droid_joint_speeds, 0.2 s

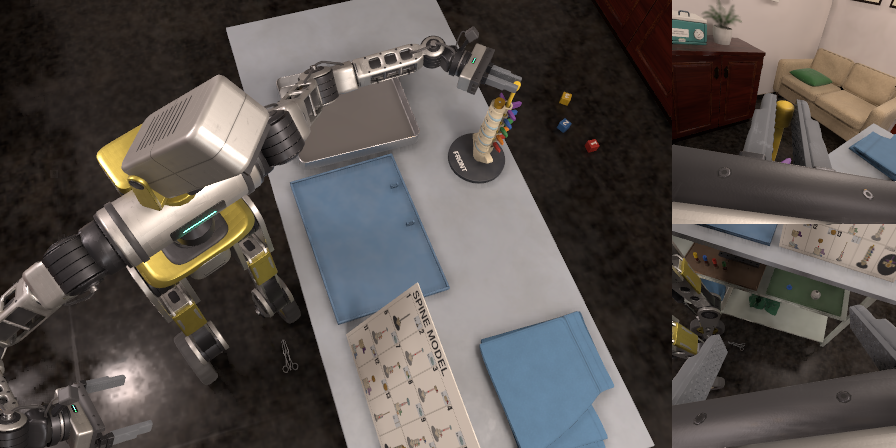R joints -23 55 47 127 -61 93 -74, 283 -287 317, 18 78 -60, 95 3 32, 110. L joints 136 138 -102 72 -47 41 -77, 198 792 322, 90 43 0, 43 -90 0, 15. Torso joints 472. Base. Camera 646 -107 1477, -33 27 -91, 62 79 1

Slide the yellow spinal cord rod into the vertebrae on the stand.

[0.01, 0.02, 0.01, 0.00, 0.02, 0.00, 0.02, 0.00, 0.25, 0.07, -0.17, -0.20, 0.05, 0.10, -0.32, 1.00, -0.009, 0.000, 0.000, 0.00]
